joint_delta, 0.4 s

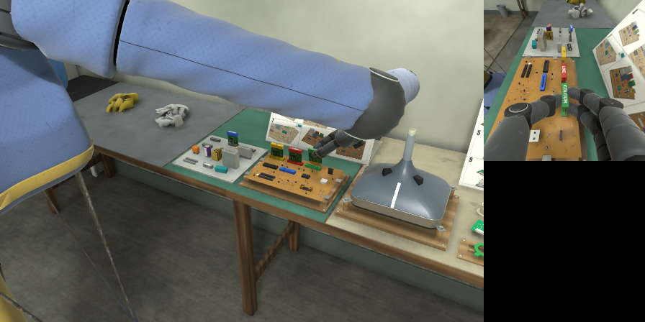R joints 60 40 -73 59 -70 29 98, 848 -256 863, -10 72 -68, 99 11 -2, 3, tips 0 -13 176, 15 14 178, -15 12 177. Torso joints 866. Base. Camera -98 -829 1520, 60 60 -53, 67 -74 -6

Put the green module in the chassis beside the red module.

R497497502516502467534497t500525487i500476489m500482491 B500500500
